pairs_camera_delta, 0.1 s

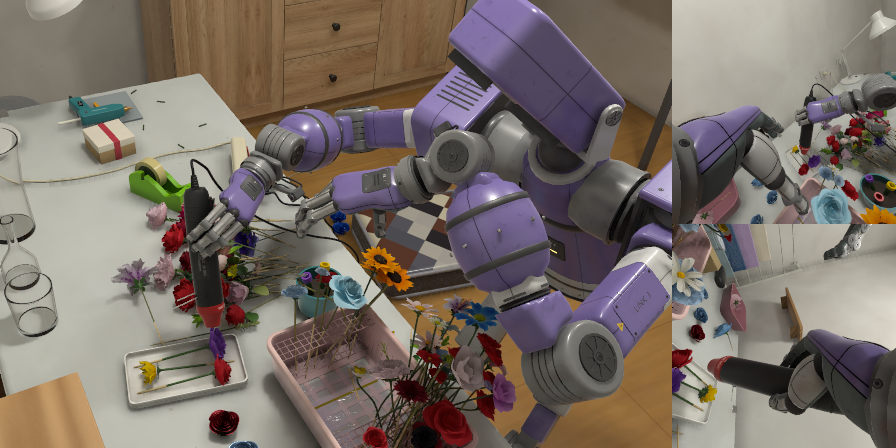R -216 34 1218, -73 68 7, 14 25 -96, 40, tips 15 19 124, 20 74 126, 4 73 125, -12 69 121. L 9 1 1085, -27 59 76, 96 17 21, 96, tips 15 12 123, 21 -106 124, 4 -106 125, -13 -107 122. Base. Camera 1737, 6 -77 -63

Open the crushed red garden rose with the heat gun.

R: position x=+0 y=-1 z=+0 grip=-15 thumb thumb_x=+1 thumb_y=+32 thumb_z=-10 index index_x=+0 index_y=-19 index_z=-5 middle middle_x=+0 middle_y=-7 middle_z=-2 ring ring_x=+0 ring_y=-3 ring_z=-1 | L: position x=+0 y=+0 z=+0 | base forward=+0 left=+0 turn_left=+0.0
